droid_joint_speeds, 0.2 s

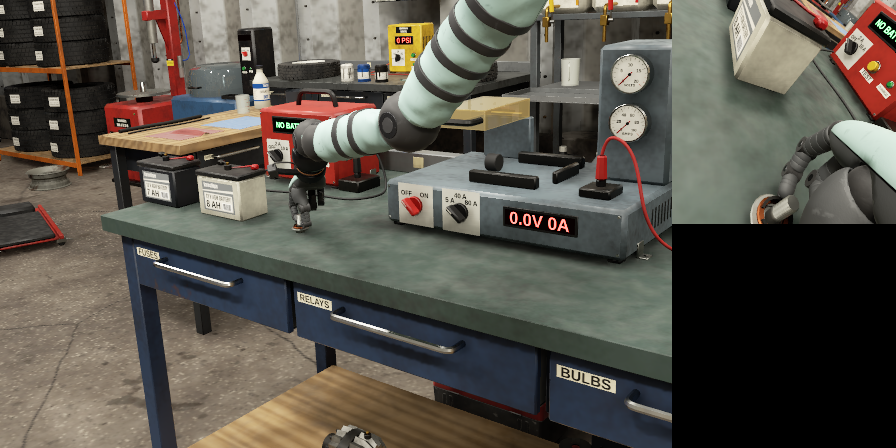R joints 11 39 47 23 -48 3, 663 -191 13, 0 0 -100, 81 -59 1, 12, tips 15 26 109, 22 62 109, 5 45 64, -12 42 58, -28 40 52. Torso joints 409. Base. Camera -471 922 475, 65 -70 -28, -74 -67 -6

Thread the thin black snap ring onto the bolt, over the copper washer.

[0.00, 0.00, 0.00, 0.00, 0.00, 0.00, 0.88, -0.002, -0.017, 0.007, 0.000, 0.023, 0.011, 0.000, 0.000, 0.000, 0.000, 0.000, 0.000, 0.000, 0.000, 0.000, 0.000, 0.000, 0.000, 0.00]
